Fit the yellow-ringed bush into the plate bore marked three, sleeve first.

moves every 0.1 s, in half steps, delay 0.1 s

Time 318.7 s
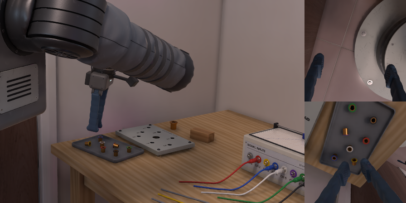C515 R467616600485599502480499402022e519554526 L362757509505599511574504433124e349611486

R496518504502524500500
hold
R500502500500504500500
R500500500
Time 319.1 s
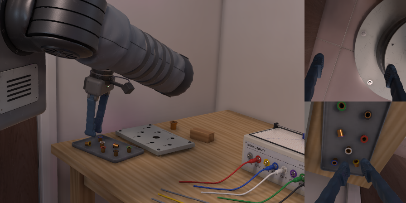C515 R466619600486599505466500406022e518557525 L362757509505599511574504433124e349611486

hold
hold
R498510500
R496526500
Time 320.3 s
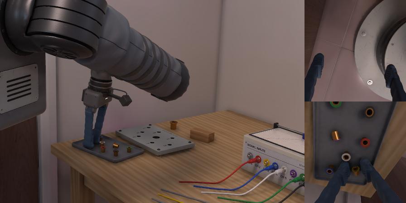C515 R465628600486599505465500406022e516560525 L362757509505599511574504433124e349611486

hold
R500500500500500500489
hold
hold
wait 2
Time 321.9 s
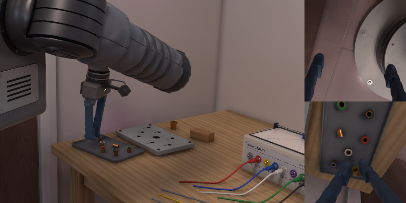C515 R467618601495600505469504405014e517551529 L362757509505599511574504433124e349611486

R557470513498484460500e485418535
R567490516498484458500e479432530
R569496518498484456500e476442526
R569496518500484456500e472444526
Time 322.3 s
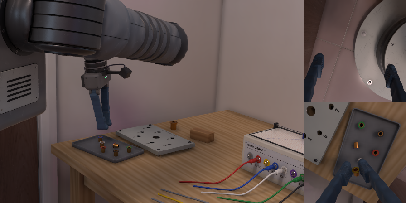C515 R477614603520598505480509402014e514539534 L362757509505599511574504433124e349611486

R569496518500484456500e470444523
R571496518500484458500e468450521
R569494518500484458500e466460519
R569494518500484458500e464466519
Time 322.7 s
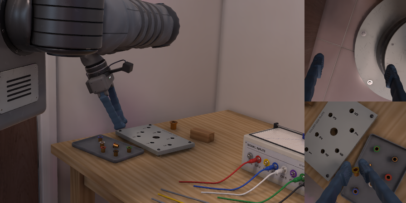C515 R489614607544590508493512401014e509530538 L362757509505599511574504433124e349611486

R569494518500484456500e460470518
R569494518498484456500
R566494520498484458500
R567494518500484458500
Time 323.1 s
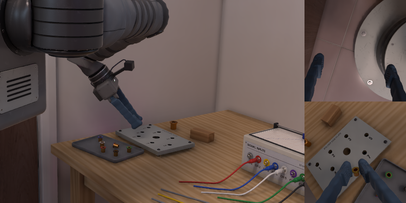C515 R502613610565575512506511401014e502526541 L362757509505599511574504433124e349611486

R566494520500484458500
R566492520500484456500
R564492520500484456500
R565492518500482458500
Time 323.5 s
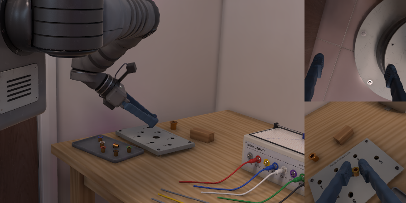C515 R512612613579559518516508402014e499527542 L362757509505599511574504433124e349611486

R563494518500482458500
R559500517499484462500
R549508514499488466500
R531522509500492478500
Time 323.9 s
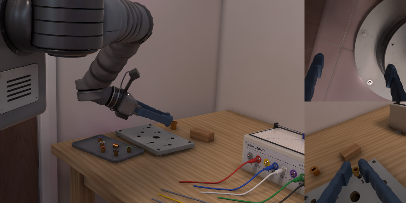C515 R523611616589538526527502404014e495531543 L362757509505599511574504433124e349611486

R514532503
R502526502
R502514500
hold
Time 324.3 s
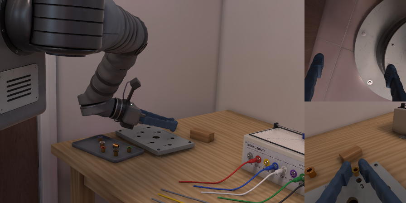C515 R526616617591532528530500405014e492539542 L362757509505599511574504433124e349611486

hold
hold
R500512500500500498500
R500524498
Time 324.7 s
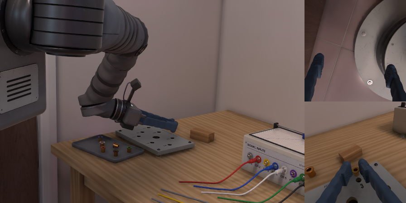C515 R526616617591532528530500405014e492539542 L362757509505599511574504433124e349611486

R500528498498500498500
R500520498
R498514500
R498510500
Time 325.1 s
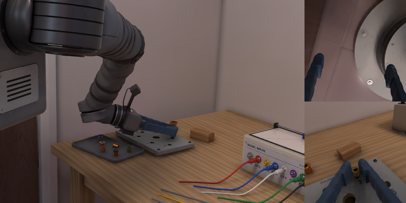C515 R526620616591531528530499405014e490544541 L362757509505599511574504433124e349611486

R498510500
R500508500
hold
hold
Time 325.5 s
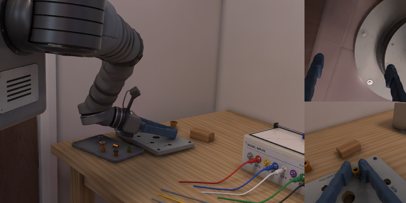C515 R526622616591531528530499405014e490545541 L362757509505599511574504433124e349611486

hold
R500502500500500500510
R500502500500500500507
hold
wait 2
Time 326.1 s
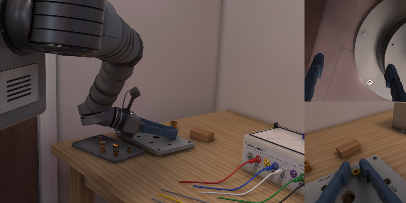C515 R526622616591531528530499404021e490545541 L362757509505599511574504433124e349611486

hold
R500496500
R500486500
R504480502
R508480503
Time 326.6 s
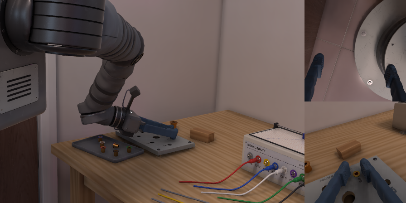C515 R526620616591531528530499405021e491543541 L362757509505599511574504433124e349611486

R508486503
R506492503
hold
hold
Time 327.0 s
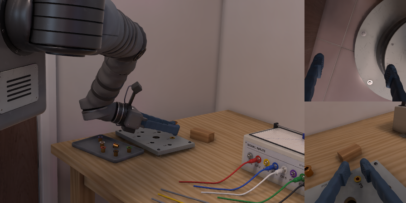C515 R527618617591531528530499405021e492542542 L362757509505599511574504433124e349611486

R500500500500500500478
hold
hold
hold
hold
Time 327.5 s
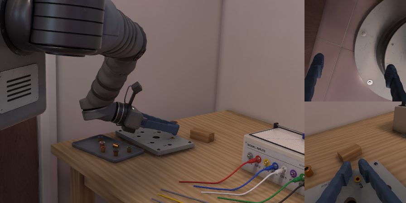C515 R527618617591531528530499405000e492542542 L362757509505599511574504433124e349611486

hold
R500502500
R500506500
R500510500
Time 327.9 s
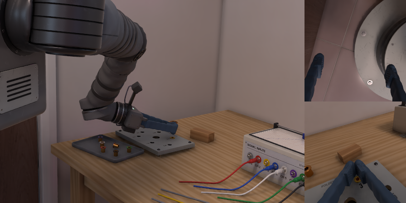C515 R527619617591531528530499405000e491542541 L362757509505599511574504433124e349611486

R500512500
R500514500
R500518500
R500518500
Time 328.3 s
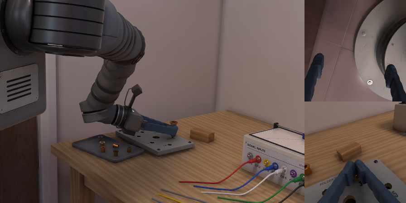C515 R527621617591531528530499404000e490545541 L362757509505599511574504433124e349611486

R500516500
R500516500
R500518498
hold
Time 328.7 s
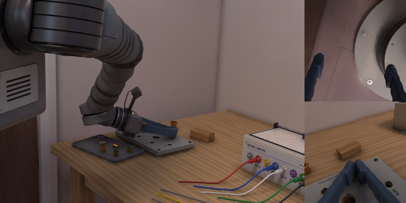C515 R527622617591530528530500404000e490546541 L362757509505599511574504433124e349611486

hold
R500498500
R498476500498500502540
R494448497500500500540
R490424497500500500540
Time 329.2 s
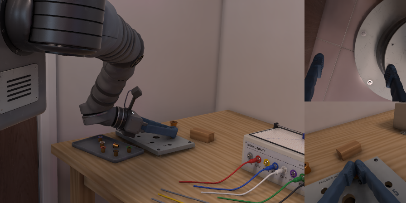C515 R527620617591531528530499405000e491542542 L362757509505599511574504433124e349611486

R482418494500500500540
R477418492500500500540
R475434492500500500525
R481452492
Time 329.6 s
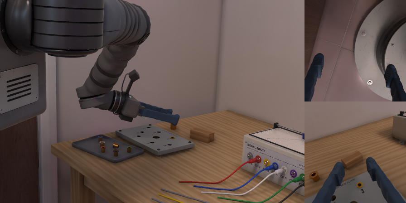C515 R524606616591531529531500405040e494527543 L362757509505599511574504433124e349611486

R488474495
hold
R498496500
hold
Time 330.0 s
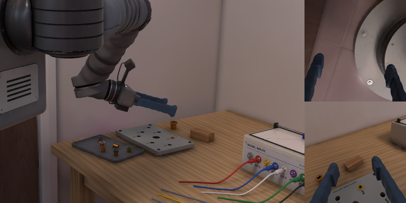C515 R522601615591531529531500405070e494524543 L362757509505599511574504433124e349611486

hold
hold
hold
hold
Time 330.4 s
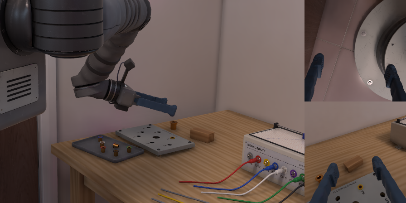C515 R522601615591531529530499405070e493524543 L362757509505599511574504433124e349611486

hold
hold
hold
hold
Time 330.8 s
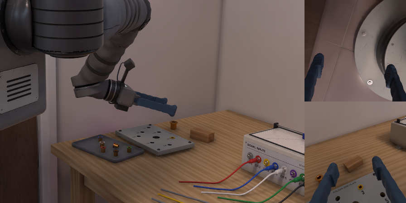C515 R522601615591531529530499405070e493524543 L362757509505599511574504433124e349611486

done
